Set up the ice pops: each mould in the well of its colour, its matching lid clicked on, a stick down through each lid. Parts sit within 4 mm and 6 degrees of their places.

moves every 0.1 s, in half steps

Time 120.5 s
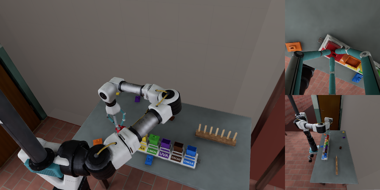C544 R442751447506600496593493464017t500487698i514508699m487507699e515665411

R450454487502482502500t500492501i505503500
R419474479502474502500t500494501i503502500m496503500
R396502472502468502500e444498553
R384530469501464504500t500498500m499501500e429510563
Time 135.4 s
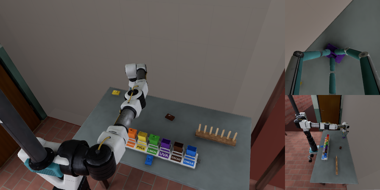C544 R467775532504599510489511401012t500487698i511506698m489506698e474685437

hold
R497488493500498500500
R500472490500494500500i486493495m514493495
R508454473500486500500
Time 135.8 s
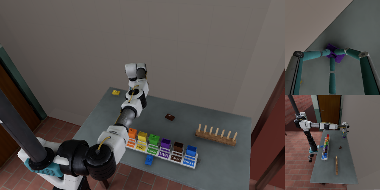C544 R467773532504599510491511401012t500487698i511506698m489506698e475685436

R518442445500476500500
R532438415500470500500
R539438392500466500500
R546440379500464502500
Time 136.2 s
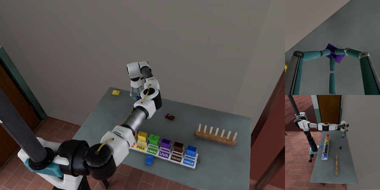C544 R472763519503599511507511401012t500487698i511506699m489506698e494677428

R545444375500462502500
R546448371498462502500e615466400
R546452371498462502500e604470395
R546454369498462500500i485493494m515493494e595472391
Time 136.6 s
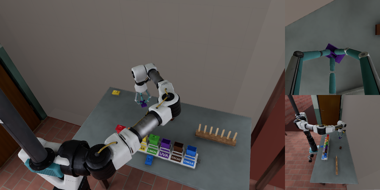C544 R480755499500599512528512405012t500487698i511506698m489506698e515670412

R548458369498462500500
R548458371498462500500
R548462371498464502500
R548462371498464502500
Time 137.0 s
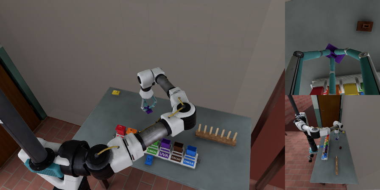C544 R488749478498599512547512413012t500488698i511506698m489506698e529667392

R550466370498464500500
R550466370498462500500
R550468370498462500500
R549472367498462500500
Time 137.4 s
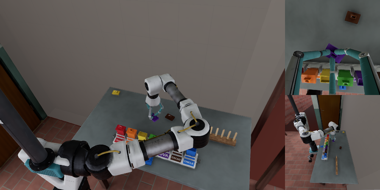C544 R497744456495599511565511424012t500488698i511506698m489506698e538668371

R549476367498464500500
R549482367498464500500
R551486368498464500500
R547498373498462500500i485494494m516494494
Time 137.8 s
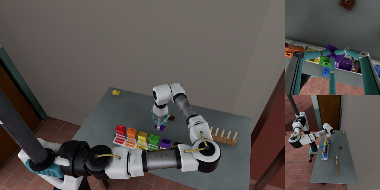C544 R505741435494599510579511439012t500488698i511506698m489506698e541670347

R543508384498462502500
R534520407498462502500
R522532437498464500500
R512532464498470500500
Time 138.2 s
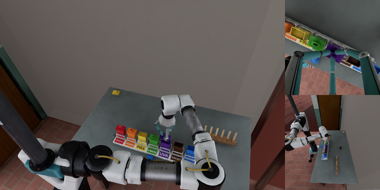C544 R511745420491599508590511457012t500488698i511507698m489506698e540673329

hold
hold
hold
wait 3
Rt500508498i484494494m516494494
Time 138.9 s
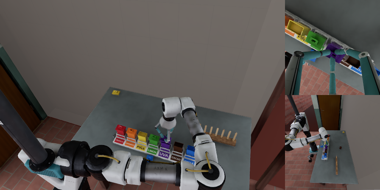C544 R512747419491599507592511462012t500488698i511507698m489506698e539673328

R498498502
hold
hold
hold
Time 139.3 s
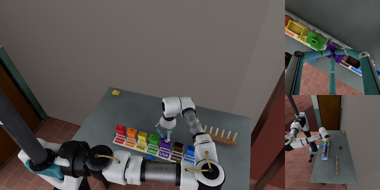C544 R512747419491599507592511462012t500488698i511507699m489507698e540673328

hold
R497508497500500498500
R497520497498500498500
R497526497
R498524500
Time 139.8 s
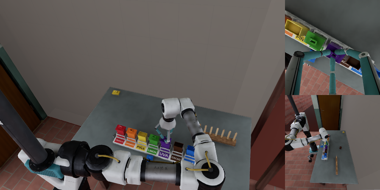C544 R512750419492599506592510462012t500488698i511507699m489507698e540674329

R498522500
R498522498
R497524497
R498524500
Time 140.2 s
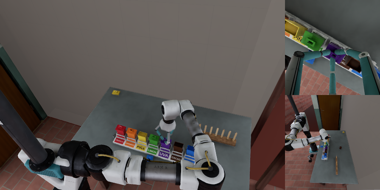C544 R512753419492599506592510462012t500488698i511507698m489506698e540674329

R498530500i484495495m516495495
R498532500t500509497i487492495m513492496
R498532500498500500500
R498528500
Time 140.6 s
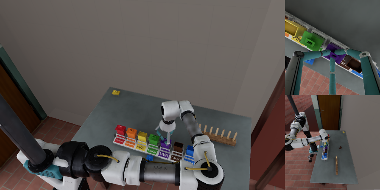C544 R512754419493600506592509462012t500488698i511507697m489506696e540674329

R498510500
R498488500
R498468500
R496454499
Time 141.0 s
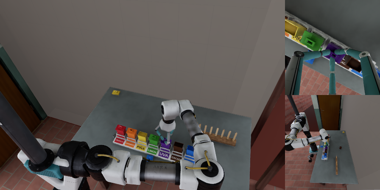C544 R512753419492600505592509462012t500488698i511506698m489506698e540674330

R494456499
R494470499t500509497m514492494
hold
hold
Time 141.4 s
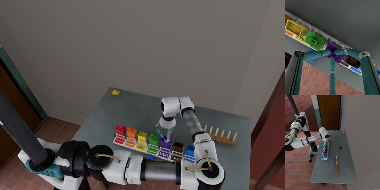C544 R512748419492600505592509462012t500488698i511506698m489506698e540673329

hold
hold
R498512500498500500500
R498528500496500499500
R498536500
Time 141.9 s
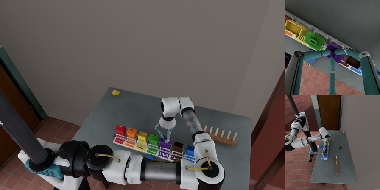C544 R512749419492600505592509462012t500488698i511506698m489506698e540673330

R498530500
R497518497
R497506497
hold
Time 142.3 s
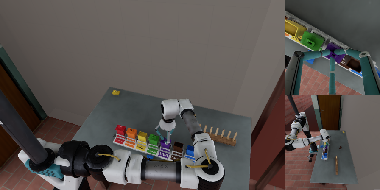C544 R512753419492600504592508462012t500488698i511506698m489506698e540673331

hold
Rt500506498i489495497m511495496
R498498498t500502499i496498499m504498499
Rt500499500i501500500m499500500
R498494500t500499500i501501500m499501500
R496478499t500499500i501501500m499501500
R497460505t500498500i502501500m498501500
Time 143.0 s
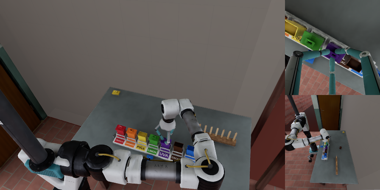C544 R512753419492600504592508462016t500485698i513507698m487507698e540673331

R502450531500504498500t500495500i504503500m495503500
R507454563498508498500t500494501i504503501m495504501
R516474599498510498500i504503501m496503501
R518496625497512497500t500497501m498502501
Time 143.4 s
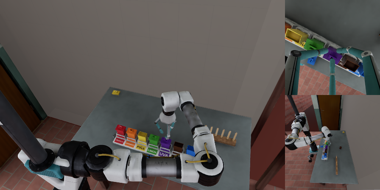C544 R513746427493600503591507459028t500479699i518510699m482510699e541673339

R520516635499512496500
R519528639499514496500m499501500e490500633
R520536637499514494500e483500629
R522542636499514494500
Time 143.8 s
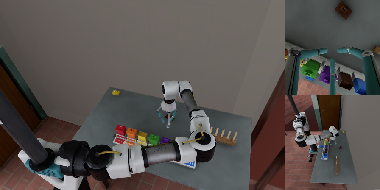C544 R517750450495600502588505452031t500478700i519511699m481511699e540672362

R523546634499512494500
R522552629499512494500
R518554616501512496500
R513556601501514496500
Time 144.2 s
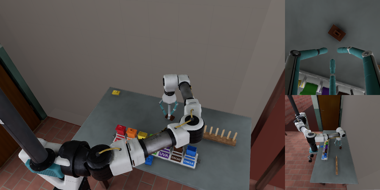C544 R521758471497600500584502446031t500478700i519511699m481511699e534675383

R511552574501514496500
R506546548499512494500
R503530525
R498514508501504496500
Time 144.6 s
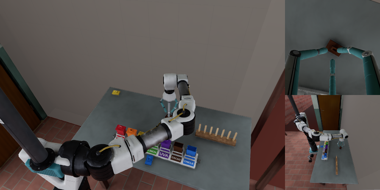C544 R523767482500600499580500440031t500478700i519511699m481511699e528678394

hold
hold
hold
hold
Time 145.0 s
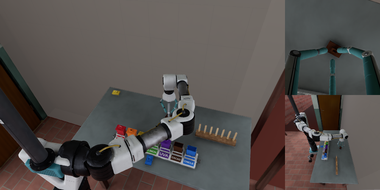C544 R523767482500600500580500440031t500478700i519511699m481511699e528679394

R500510500
R502524500500502500500
R502534500
R500534500
